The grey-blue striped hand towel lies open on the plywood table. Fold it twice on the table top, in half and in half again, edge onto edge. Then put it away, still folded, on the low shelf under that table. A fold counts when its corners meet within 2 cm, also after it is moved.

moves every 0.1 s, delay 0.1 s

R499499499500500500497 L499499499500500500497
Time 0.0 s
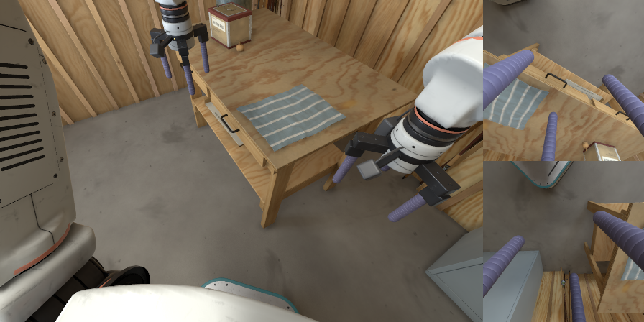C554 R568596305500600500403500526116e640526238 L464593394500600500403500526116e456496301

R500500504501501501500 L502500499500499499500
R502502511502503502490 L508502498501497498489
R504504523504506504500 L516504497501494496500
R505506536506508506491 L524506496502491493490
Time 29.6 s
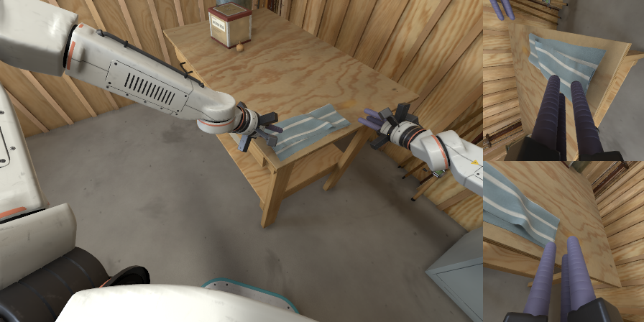C554 R606623390473534590490406533022e652579241 L530623370566564538467571438021e411523323

L510507510490490496510
L512507512489489495500
L511508512488488495505
R498499499 L511507512488488495500
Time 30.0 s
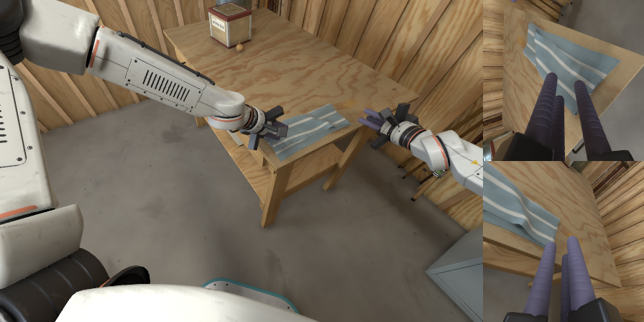C554 R606623390473534590490406533022e652579241 L535626375564567538481562423036e417526326

L511507512488488495505
L512507512487488495500
R498499499 L512507512488488495503
R494499495502498499500 L510509510490489496500
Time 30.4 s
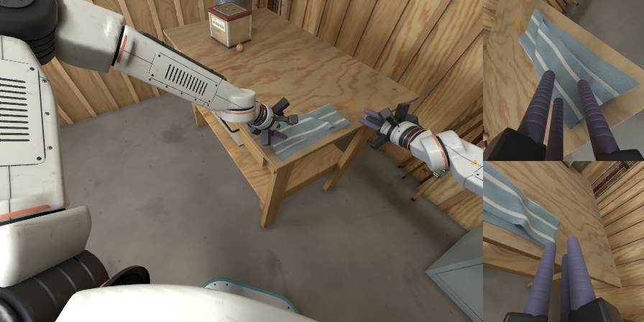C554 R606623390473534590490406533022e652579241 L541630381562569536501546411045e425527330

R488499491503497497500 L507510508492492497500
R481499485505495494500 L504511504495495498500
R474499479507494492500 L501512501
R470499475508493492500 L499513500499499499500
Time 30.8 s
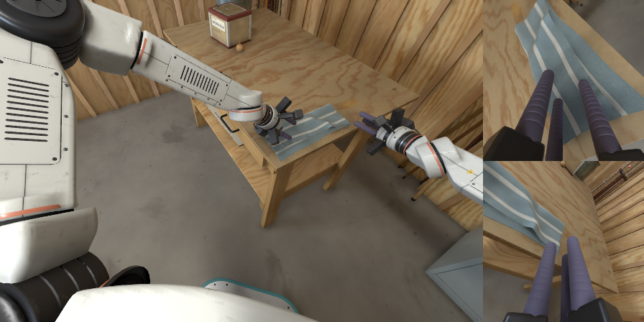C554 R600623385469531590482405527022e652582238 L544635384561571535512536407045e430531333

R468500475508492492500 L499511500
R468500475508491491500 L496507498
R467501474508491491500 L493504496
R467500474509492491500 L489501493
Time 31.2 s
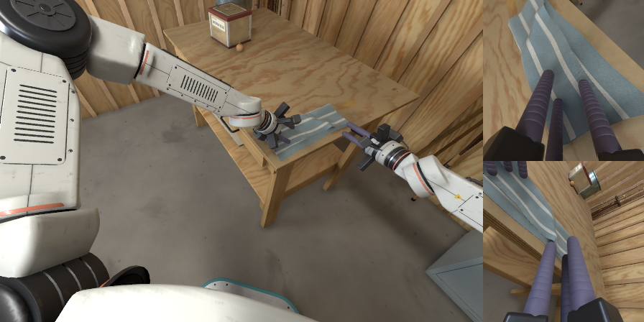C554 R586623374462525589467406512022e653589231 L543639384561571535513535407045e428537336

R468500474509492491500 L485501491
R468501475508492491500 L482501490
R467501476508492491503 L481501489
R466501478509493490500 L481501489
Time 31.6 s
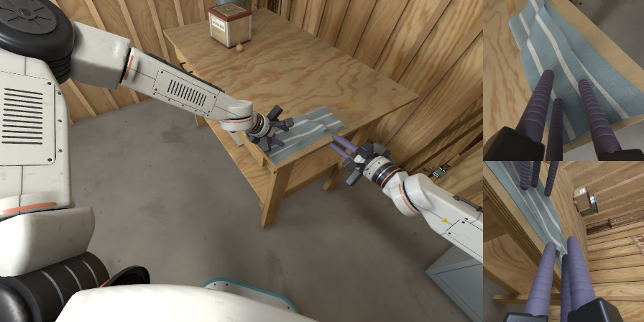C554 R573624363455520587454411496022e652594225 L537639380562570536513535407044e421538335

R465502480509494489507e494521498 L482501489
R464503484510496489500e493524502 L484501490
R463504486510497488504e492523508 L486499491
R463504488510497488500e492523510 L489494494
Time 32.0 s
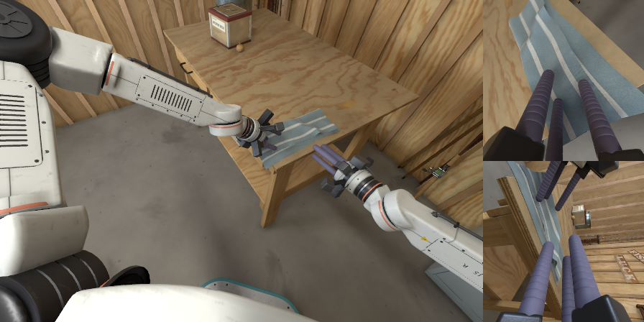C554 R558626355451515586440422480032e650603224 L531639376562570536513535407045e413539333

R463505487510498488505e491523512 L494487497500500501495
R463505487511498488500e489523513 L497477499500500501496
R464504488510498488500e488523514 L498470500500500500480
R468504492508498490500 L497467503
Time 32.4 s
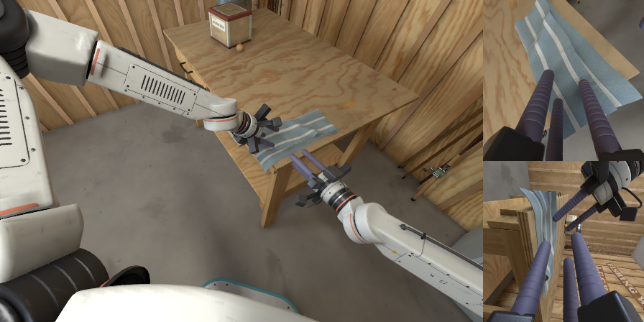C554 R541628350451511586428439466038e646613228 L528632376561571536513535407045e412533329

R473504497506498492500 L496467505500501500464
R480503501504499495500 L496471506
R487502503501500498503 L497478505
R490502505 L497482504
